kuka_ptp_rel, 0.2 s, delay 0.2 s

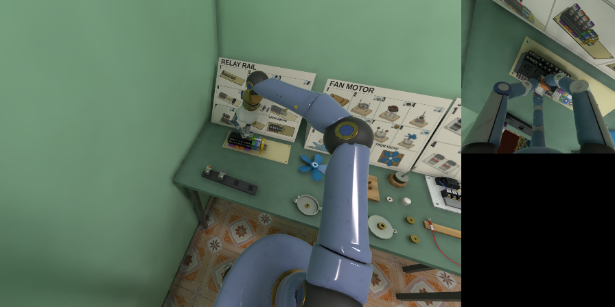R joints 1 64 66 67 127 -70 -34, 577 332 82, 4 18 -98, 2 -98 -18, 18, tips 0 -9 144, 19 10 145, -19 11 146. Torso joints 470. Base. Head 20 53. Camera 10 177 687, 57 21 -80, 35 -94 0

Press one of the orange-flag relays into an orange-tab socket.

PTP_REL {A1 0.63, A2 0.13, A3 -0.08, A4 0.61, A5 -0.14, A6 0.44, A7 -0.17}
GRIP(14.5)
